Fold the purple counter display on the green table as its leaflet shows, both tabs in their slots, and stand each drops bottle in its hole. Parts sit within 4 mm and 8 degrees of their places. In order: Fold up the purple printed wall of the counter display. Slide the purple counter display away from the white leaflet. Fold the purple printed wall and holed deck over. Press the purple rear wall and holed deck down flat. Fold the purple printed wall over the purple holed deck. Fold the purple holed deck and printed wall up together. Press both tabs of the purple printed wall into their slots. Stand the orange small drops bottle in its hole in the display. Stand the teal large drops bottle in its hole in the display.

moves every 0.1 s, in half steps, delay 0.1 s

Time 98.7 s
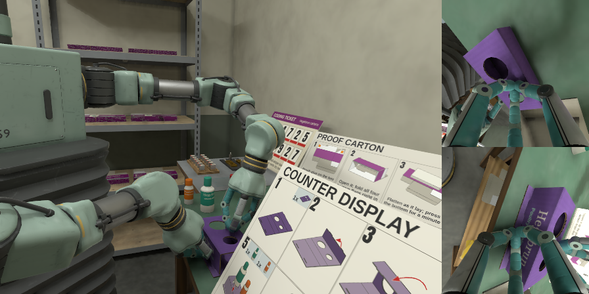C513 R491601398536581547586452517000t500495646i507504645m494504644e434544311 L510588406471595488588531536000t500506645i507495645m494495645e501510475

Rm515489489 Lt500495498
Rm515488488 Lt500494498
Rm515487487 Lt500497499
Rm514486487 Lt500498500
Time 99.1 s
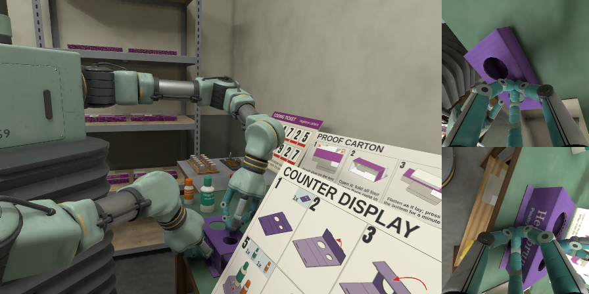C513 R492601398536581547586452517000t500494646i508503645m495503644e435544311 L510588406471595488588531536000t500505645i507495645m494495645e501510475

Lt500499500
Rm514486487
Rm511490491 Lt500498499
Rm507495495 L496506499t500497498
Rm507495496 L496510499t500496497
Rm510492493 L496512499
Rm514489489 L496512499t500496498
Rm515488487 Lt500496499
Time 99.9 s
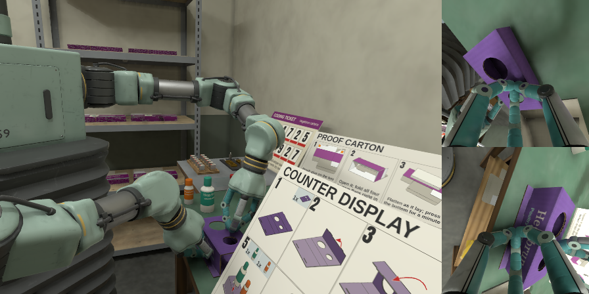C513 R492601398536581547586452517000t500494646i507504645m494504644e435544311 L511589406471595488588531536000t500505644i507495645m494495645e501510475

Rm515488487 L494508499t500496500
Rm515487487 L494504499t500497501
L494500499t500497501
Rm514486487 L494498499t500498501
L494496499t500499500
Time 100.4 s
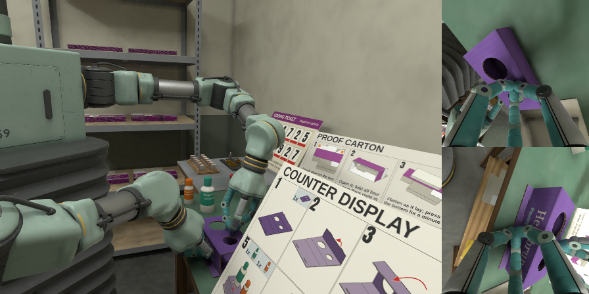C513 R492601398536581547586452517000t500494646i508503645m495503644e435544311 L511588406471595488588531536000t500504645i507494645m494494645e502510475

Rm514486487 Lt500500499
hold
Rm509492493
Rm507494495
Rm511492493
Rm514489489 L494496499
Rm515488488 L489492496e503490494
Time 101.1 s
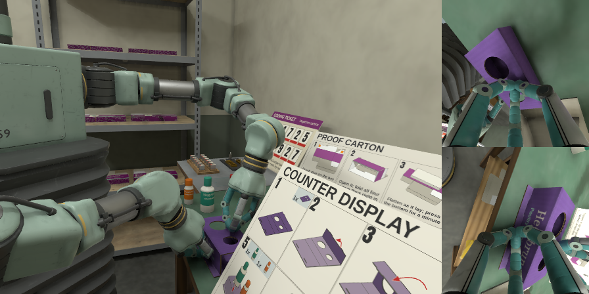C513 R492601398536581547586452517000t500494646i507504645m495504644e435544311 L510588406471595488588531536000t500506646i507496645m494495645e501509475

Rm515488487 L479486492
Rm513489489 L464484485
Rm507494495 L451488481
Rm505496497 L447496478
